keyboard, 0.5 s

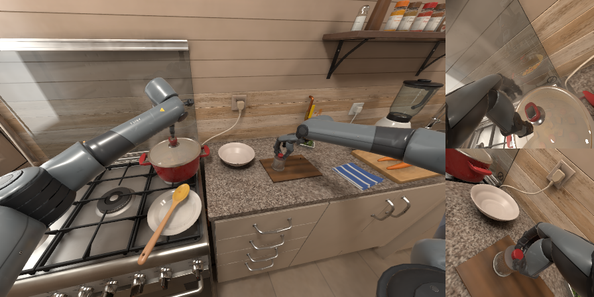R 286 427 579, 0 100 1, -52 -1 85, 15, tips 16 32 123, 25 66 124, 6 61 123, -13 41 57. L -228 294 586, -6 99 11, 44 12 -89, 62, tips 17 -7 124, 27 -86 125, 6 -86 125, -16 -86 121. Base. Head -15 34. Camera 521, 0 56 83, 100 0 0

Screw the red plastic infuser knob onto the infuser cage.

R> s1 e39 j1 x15 ring 0 1 -1
